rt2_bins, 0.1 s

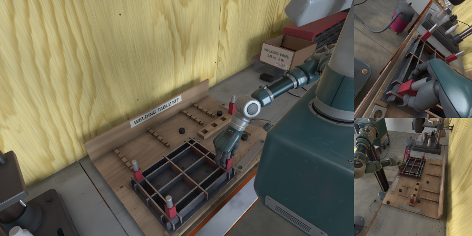R 307 -122 100, 1 0 -100, 9 100 0, 33, tips 16 22 124, 23 70 125, 6 70 125, -10 42 57, -22 41 52. Base. Camera 25 371 749, 58 -53 -62, -70 -71 -6

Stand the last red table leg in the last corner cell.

0 128 128 128 128 128 128 161 128 128 128 128 128 128 128 128 128 128 128 127 128 128 127 128 128 128
